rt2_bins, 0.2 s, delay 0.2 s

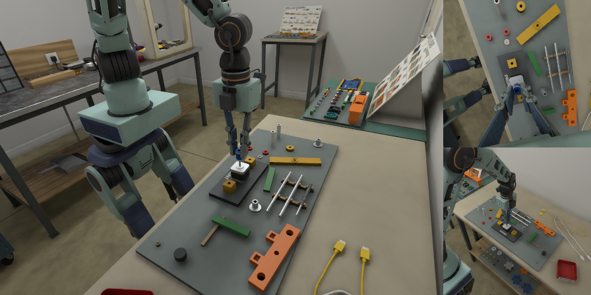R 442 -5 123, 0 0 -100, 100 -1 0, 18. Base. Camera 714 -480 475, -48 70 -53, 85 53 -7

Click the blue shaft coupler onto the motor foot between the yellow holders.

0 128 128 125 128 128 128 255 128 128 128
